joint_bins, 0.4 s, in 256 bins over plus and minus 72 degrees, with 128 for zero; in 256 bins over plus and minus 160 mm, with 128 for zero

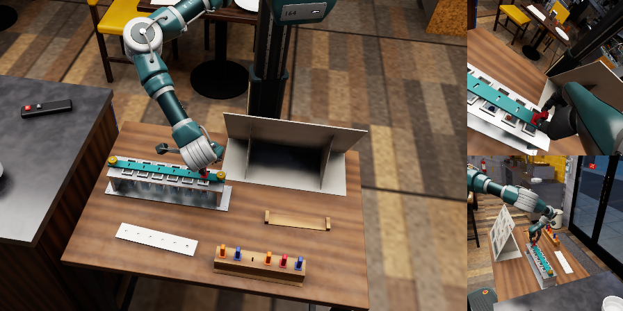R joints 69 59 -98 82 -71 92 40, 392 -322 145, -4 1 -100, -94 35 4, 4, tips 16 34 124, 15 62 125, 7 45 62, -10 42 56, -22 42 51. Torso joints 882. Base. Camera 1171 -408 1099, -64 14 -75, 18 98 4

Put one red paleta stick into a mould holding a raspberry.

132 131 129 132 129 133 130 25 127 125 128 128 133 128 128 128 128 128 128 128 128 128 128 128 128 128 128
